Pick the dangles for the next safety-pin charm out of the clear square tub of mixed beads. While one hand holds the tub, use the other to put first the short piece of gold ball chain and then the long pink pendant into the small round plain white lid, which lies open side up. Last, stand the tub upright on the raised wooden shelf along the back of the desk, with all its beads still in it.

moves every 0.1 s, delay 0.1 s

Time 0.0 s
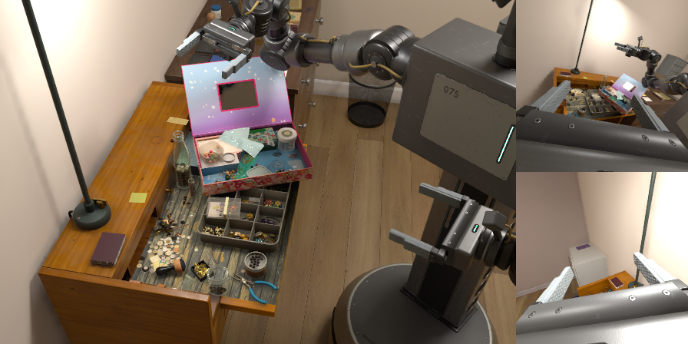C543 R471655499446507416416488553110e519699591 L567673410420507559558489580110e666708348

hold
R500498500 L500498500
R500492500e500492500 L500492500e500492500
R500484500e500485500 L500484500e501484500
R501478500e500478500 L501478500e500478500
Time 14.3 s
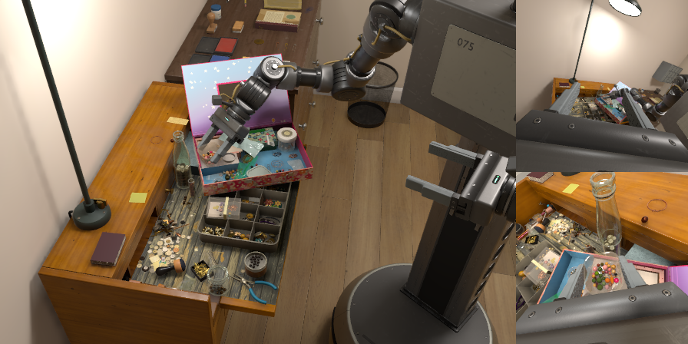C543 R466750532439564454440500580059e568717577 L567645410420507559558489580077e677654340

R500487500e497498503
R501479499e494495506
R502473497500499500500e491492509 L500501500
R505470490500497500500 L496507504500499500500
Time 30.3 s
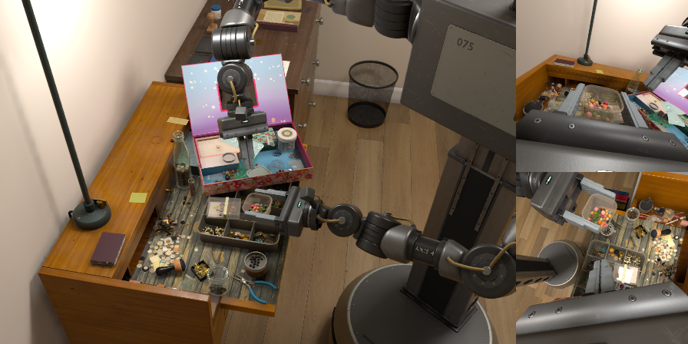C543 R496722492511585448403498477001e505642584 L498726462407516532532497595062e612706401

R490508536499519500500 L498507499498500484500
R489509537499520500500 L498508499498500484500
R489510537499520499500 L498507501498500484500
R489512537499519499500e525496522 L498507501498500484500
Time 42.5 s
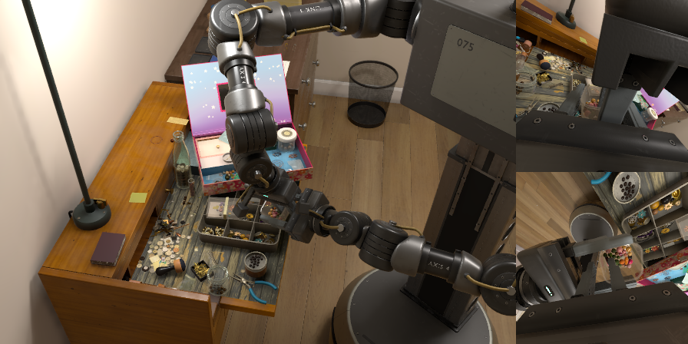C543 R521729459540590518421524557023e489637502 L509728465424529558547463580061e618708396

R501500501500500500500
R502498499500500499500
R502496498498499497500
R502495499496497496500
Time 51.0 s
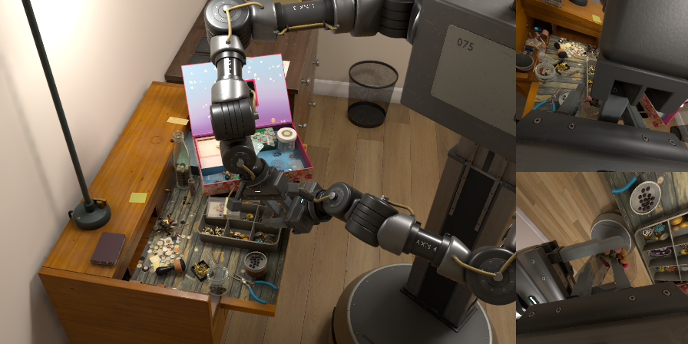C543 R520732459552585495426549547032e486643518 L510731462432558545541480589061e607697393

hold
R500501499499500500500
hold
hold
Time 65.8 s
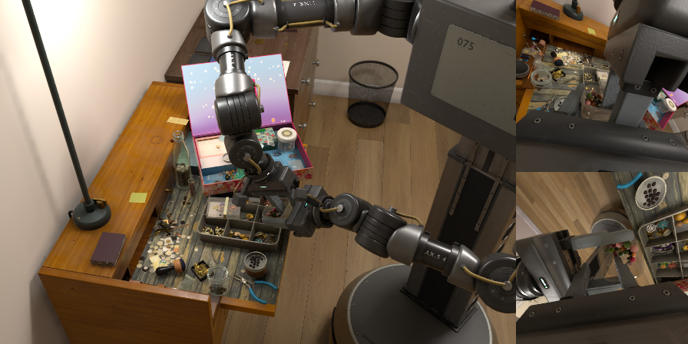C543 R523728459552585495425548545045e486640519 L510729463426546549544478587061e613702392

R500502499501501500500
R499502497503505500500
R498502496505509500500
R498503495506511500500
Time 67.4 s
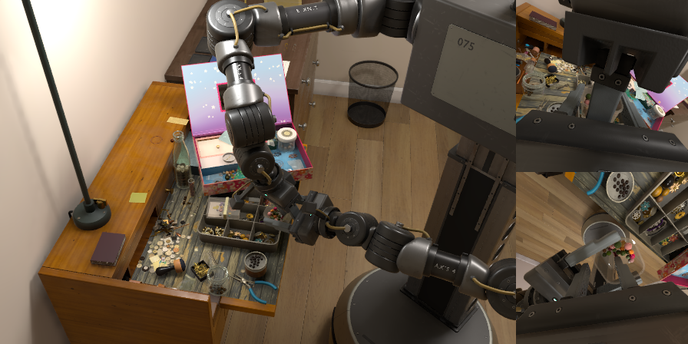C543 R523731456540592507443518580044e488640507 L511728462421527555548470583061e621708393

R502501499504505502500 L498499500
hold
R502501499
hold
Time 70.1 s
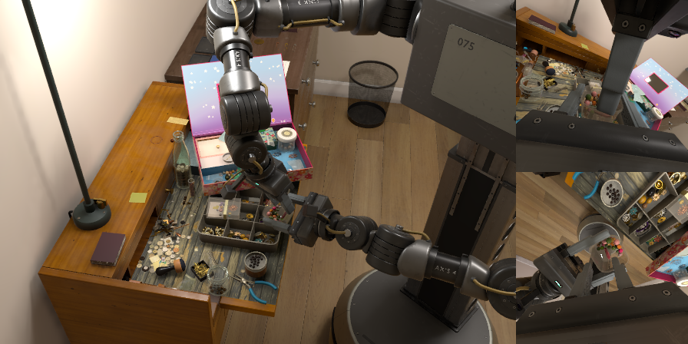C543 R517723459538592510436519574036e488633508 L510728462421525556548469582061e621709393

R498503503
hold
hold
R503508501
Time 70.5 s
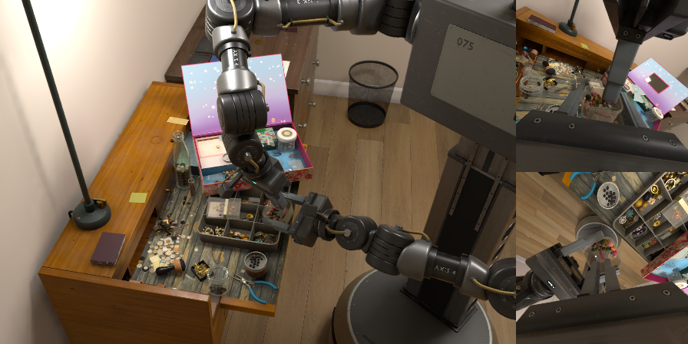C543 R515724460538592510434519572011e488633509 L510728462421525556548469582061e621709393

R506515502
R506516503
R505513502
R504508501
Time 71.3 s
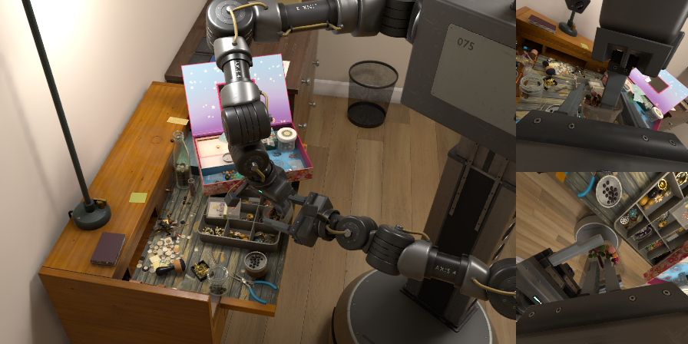C543 R518731461538592510434519572011e488639509 L510728462421525556548469582061e621709393

hold
hold
R502502500
R502505501
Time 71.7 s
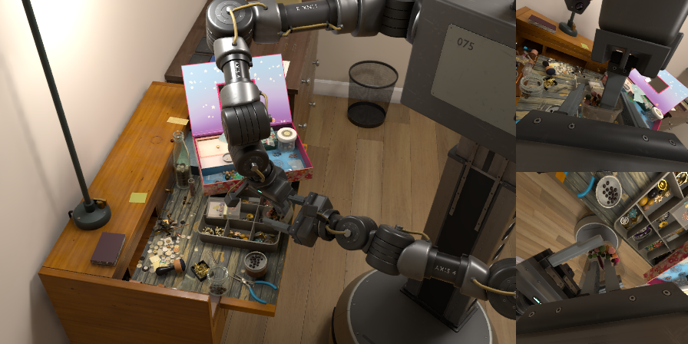C543 R518732461538592510434519572011e488639509 L510728462421525556548469582061e621709393

R502505501
hold
hold
hold
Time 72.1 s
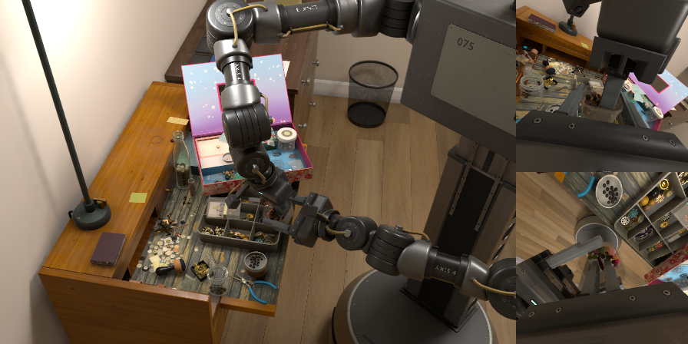C543 R518733461538592510434519572011e488640509 L510729462421526556548469582061e621709393

R501501501500500500497
hold
R501502501500500500497
hold
R502501500500500499497
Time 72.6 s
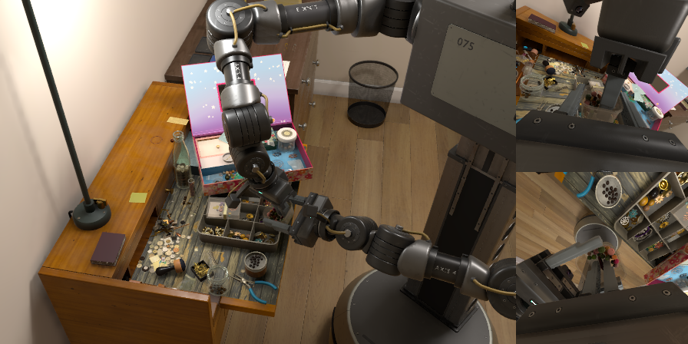C543 R518733461537592510434519572007e488640509 L510729462421526556548469582061e621709393

hold
hold
R501502501
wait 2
R501499500
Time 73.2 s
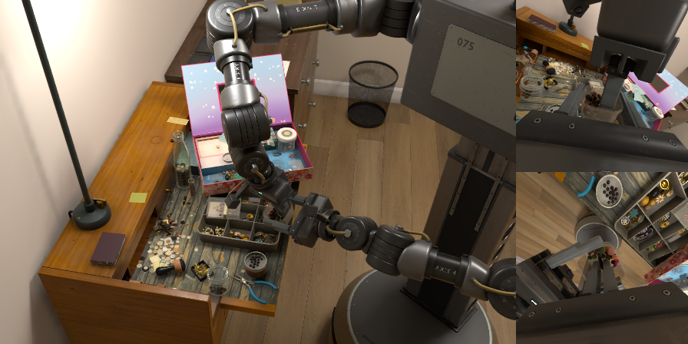C543 R518733461538592510434520572006e488640509 L510728462421525556548469582061e621709393

R501496499
R500493499
R497489498
R494483497
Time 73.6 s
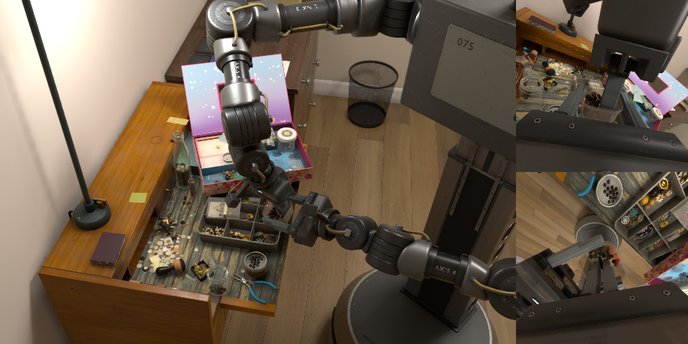C543 R518731461538592510434520572006e488639509 L510728462421525556548469582061e621709393

R492481497
R493484498
R495489498e501490499
Re501492498
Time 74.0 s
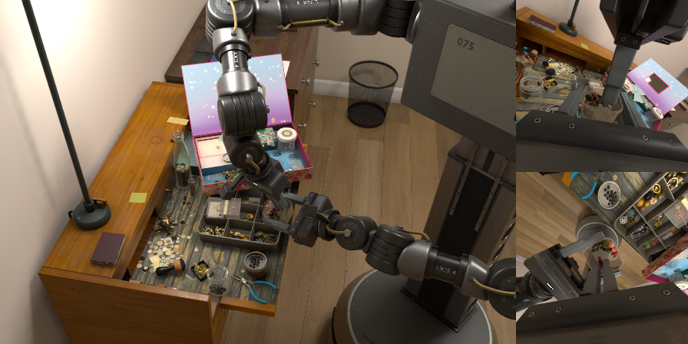C543 R515724460538592510434520572006e487634510 L510728462421525556548469582061e621709393

hold
R500500500
R500500500
R500498500
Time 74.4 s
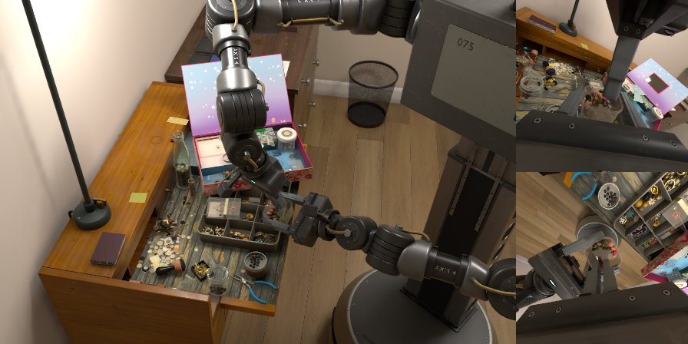C543 R515723460538592510434520572006e488632509 L510728462421525556548469582061e621709393

R497491500
R492486503500499501500
R487491517498499502500
R484500533497499503500
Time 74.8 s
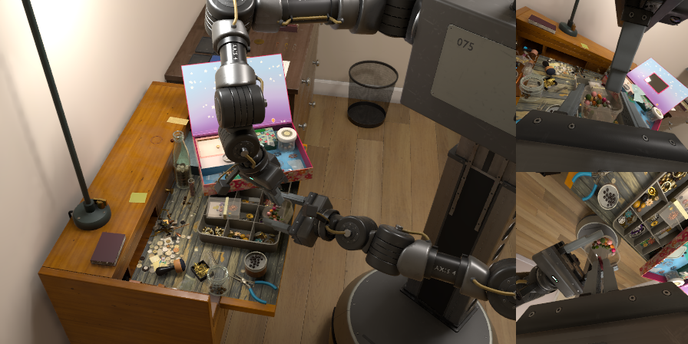C543 R512719461537592510433520572006e487629513 L510728462421525556548469582061e621709393

R482507543496499503500
R482510546496499503500
R483512546496499503500
R484511544496499503500
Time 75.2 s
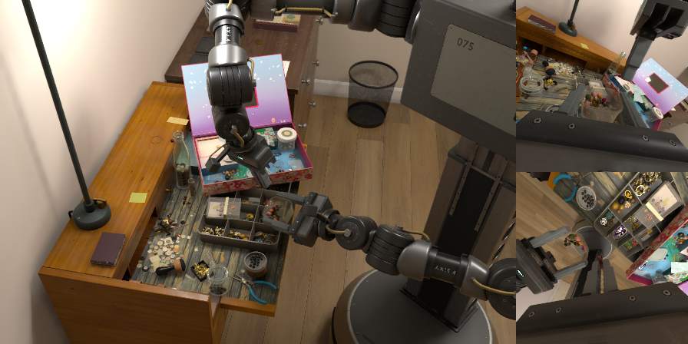C543 R505722480533594504431521570006e486631535 L510728462421525556548469582061e621709393

R484511544496499503500 L498499499499498503500
R484511545496499504500 L495498500498496505500
R483512545496499504500e511504547 L492497501497496506500
R483512546496499503500e514504545 L491496501496495506500
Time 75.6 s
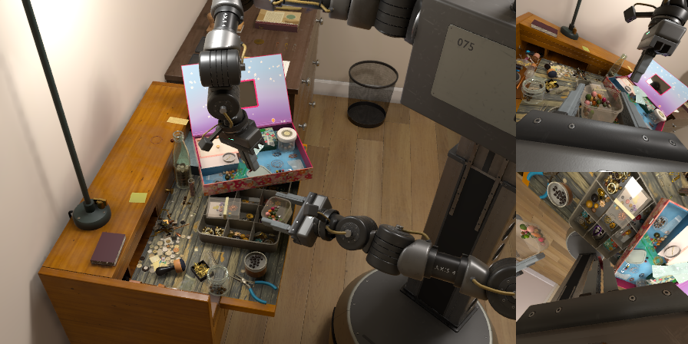C543 R499727496529596500429522567006e489634551 L509728462418523553547472584061e621710395

R484514544496499503500e516508542 L492497500496495507500
R484516543496499503500e518510539 L492497499496495507500
R484519541496499503500 L492496499496495507500
R485523540497499504500 L492496500496495507500
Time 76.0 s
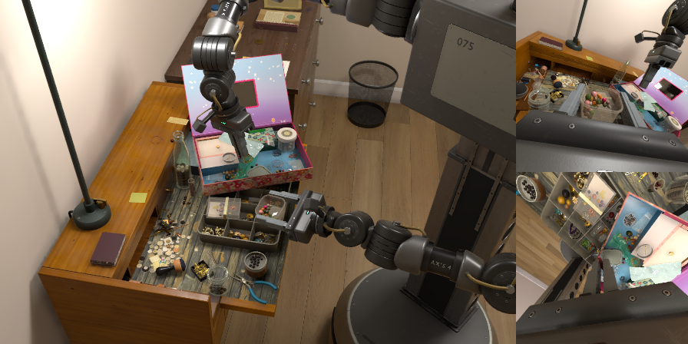C543 R492733516525597494427523565006e496636570 L505726462413518546543482588061e621712399

R487524536497499504500 L492497500497495506500
R489523531497500503500 L492497500497495506500
R491518523498500502500 L492496500496495507500
R495511514 L492496499496495507500
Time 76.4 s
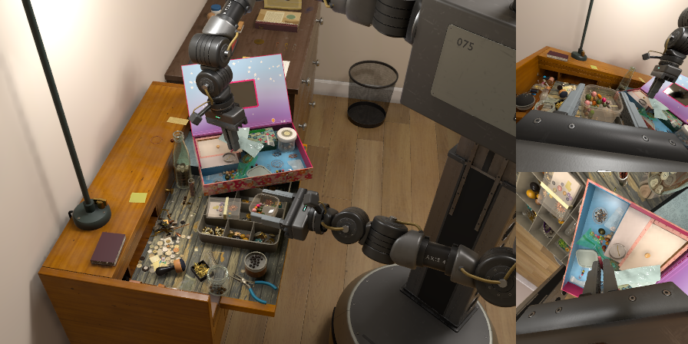C543 R485744533520597489426522563006e502641581 L501725462408510538537492592061e620713405

R498505506 L493496499497496506500
L495498499497496505500
R500500500 L497498500498497504500
hold
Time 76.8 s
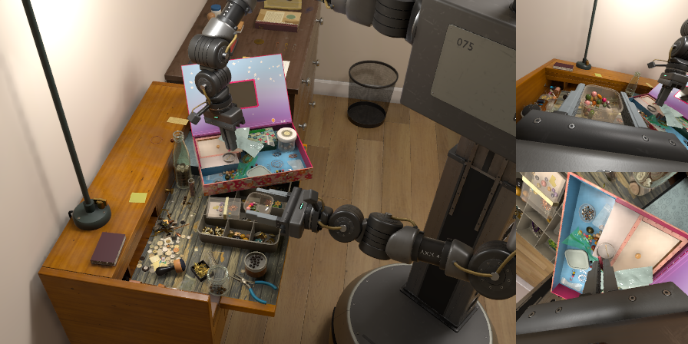C543 R484746536519597489425522563006e503641582 L498724462405504532532499595061e619714409

L500500500500500500500
hold
R500501499
R498507498
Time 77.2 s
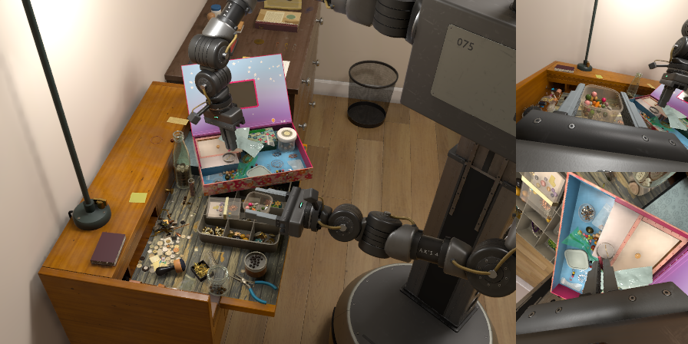C543 R484746536519597489425522563006e503641581 L498724462405504531531500595061e619714409

R497512497
R497512496
R498510498
R499505499
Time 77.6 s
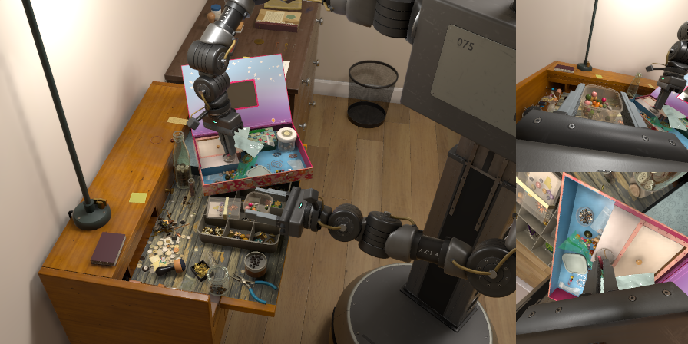C543 R483751535520597489425522563006e501642578 L498724462405504531531500595061e619714409

R500502500 L501499500
hold
hold
hold
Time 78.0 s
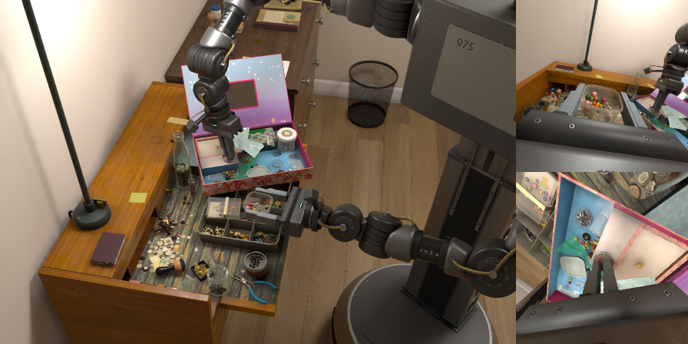C543 R483752535519597489425522563006e500643577 L498723462405504531531500595061e619714409

R500502500
R501504500
R501504500
R500502500
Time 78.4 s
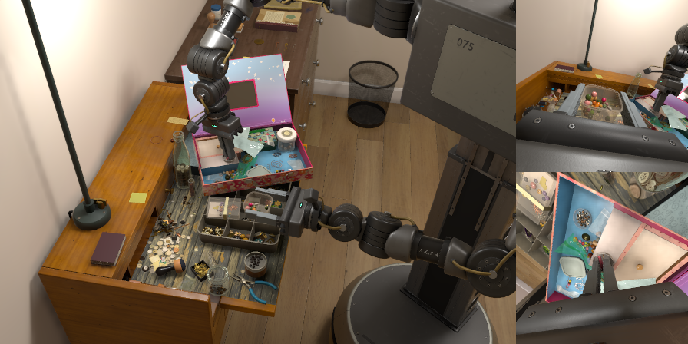C543 R483753535519597488425522563006e500643577 L498723462405504531531500595061e619714409

hold
hold
R500500500500500500504
hold
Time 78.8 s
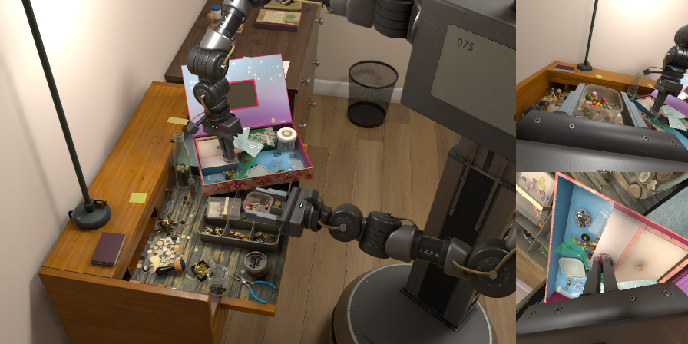C543 R483754535519597489425522563006e500644577 L498723462405504531531500595061e619714409

hold
R501496500
R501489500
R500478500
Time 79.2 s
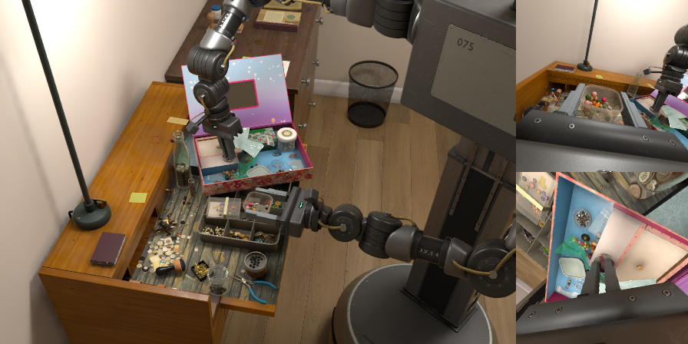C543 R483753535519597489425522563010e500643577 L498723462405504531531500595061e619714409

R500468499
R501460496499499501500
R503456491497499502540
R506460479494498504540
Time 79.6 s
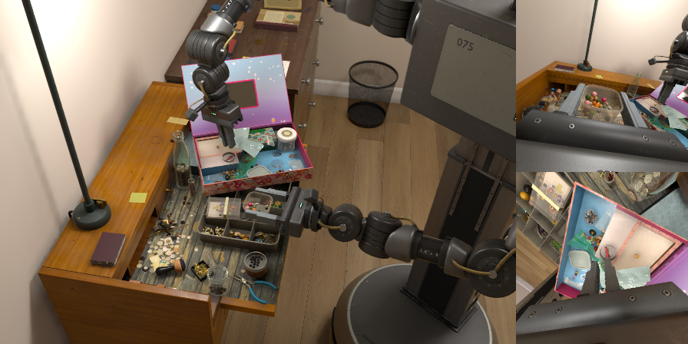C543 R483740534518598488425522562010e503640583 L498723462405504531531500595061e619714409

R508468466492497507540
R510475457490496509540
R511481454488496510540
R512483452487496511532
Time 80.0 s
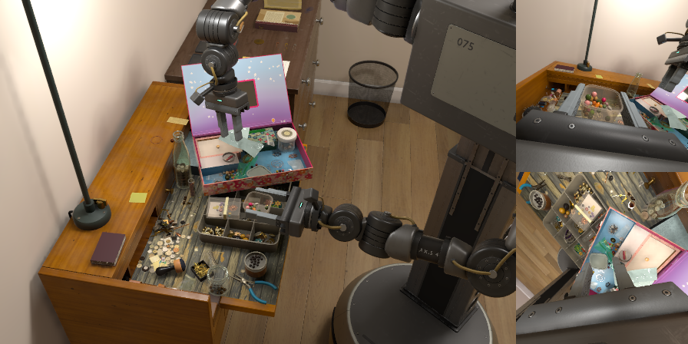C543 R486725519508597475419520555052e507639588 L498723462405504531531500595061e619714409

R512484453487496511500
R512483452487495511500
R512484452488495510500
R512486451487495510500
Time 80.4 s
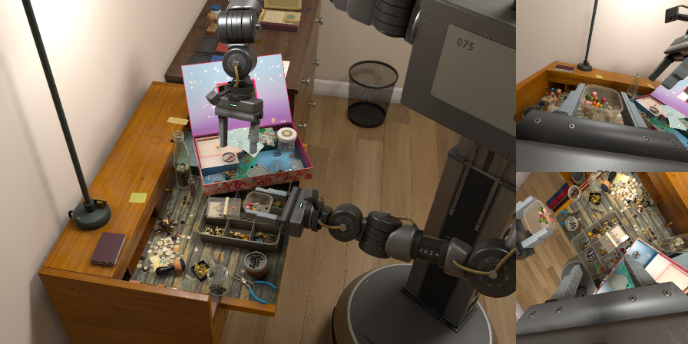C543 R491718498494591458413515546076e505638585 L498723462405504531531500595061e619714409

R512489452487496511500
R512493454487496511500
R513496453487496511500e485504476
R513500453488496511500
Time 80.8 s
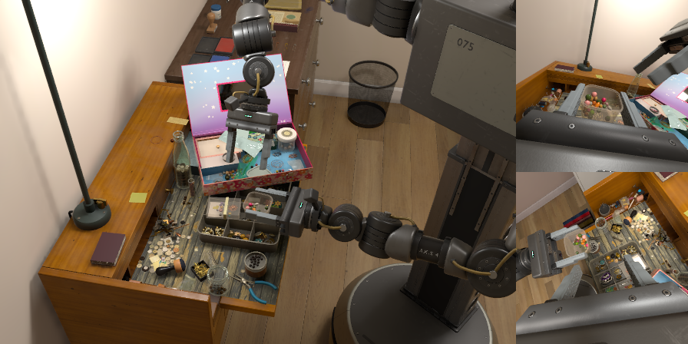C543 R496714480484581444409510539076e501639579 L498723462405504531531500595061e619714409

R512503455488496510500
R510505464490496508500
R506504476493497506500
R503502488496499504500
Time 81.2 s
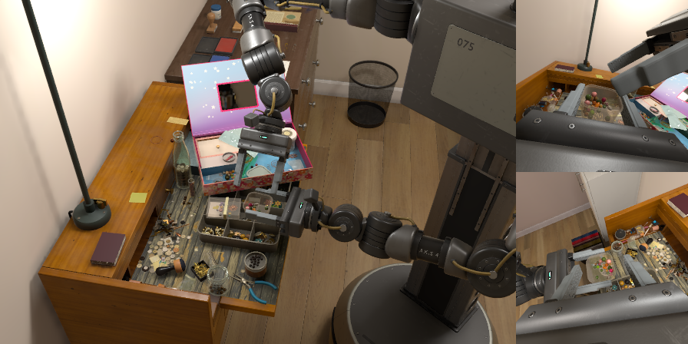C543 R501714461477568430406502533076e495644567 L498724462405504531531499595061e619714409

R501501496
hold
hold
R500508500
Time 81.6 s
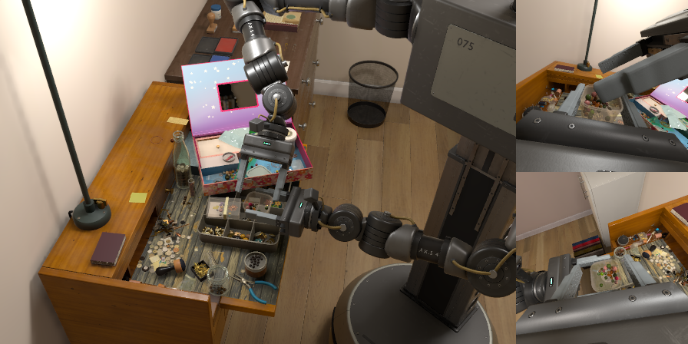C543 R501715458476565428405500532076e494646565 L498723462405504531531500595061e619714409

R500516500
R500519500
R499518500
R500515500
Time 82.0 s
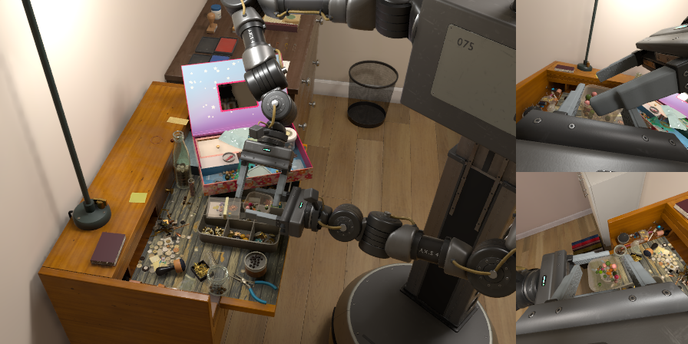C543 R501721458476565428405500532076e494651564 L498723462405504531531500595061e619714409

R500512500
hold
hold
hold
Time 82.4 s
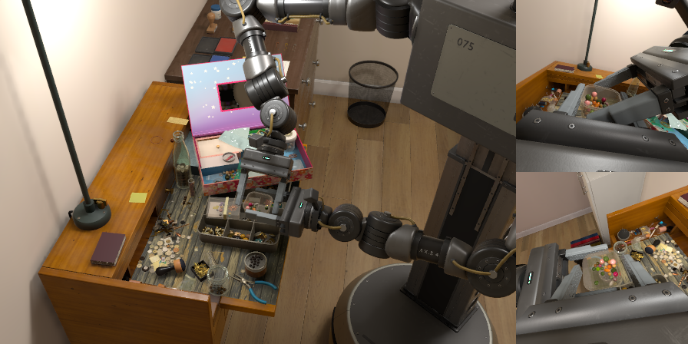C543 R501726458476565428405500532076e494653563 L498723462405504531531500595061e619714409

R501500500500500500494
hold
hold
hold
R500500500500500500494
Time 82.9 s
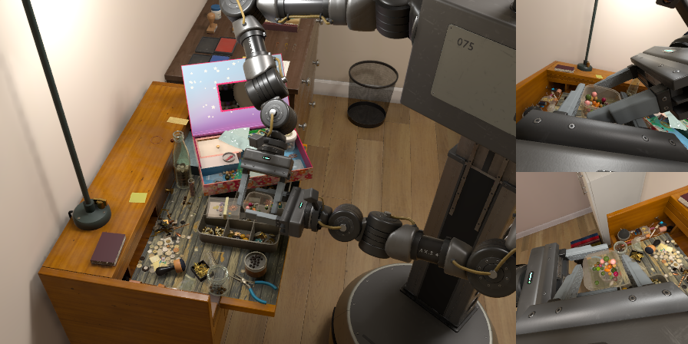C543 R501726458476565428405500532070e494653563 L498723462405504531531500595061e619714409

hold
R500500500500500500494
hold
R500500500500500500494
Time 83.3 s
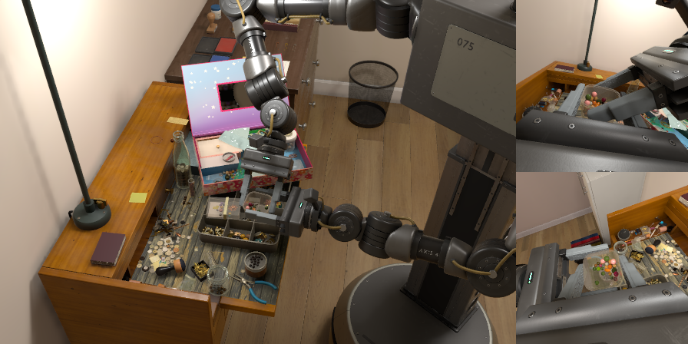C543 R501726458476565428405500532060e494653563 L498723462405504531531500595061e619714409

hold
R500500500500500500494
hold
hold
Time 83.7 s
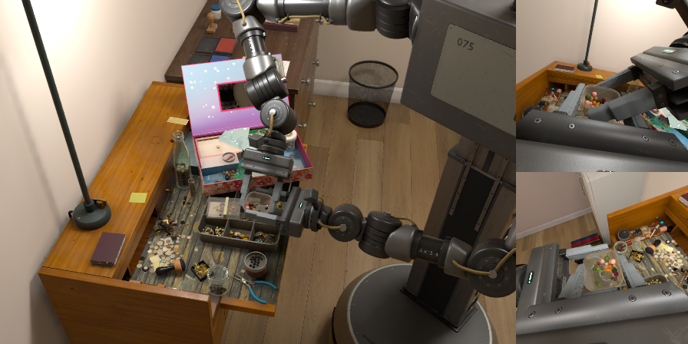C543 R501726458476565428405500532059e494653563 L498723462405504531531500595061e619714409

hold
L500499500500500500519
hold
hold
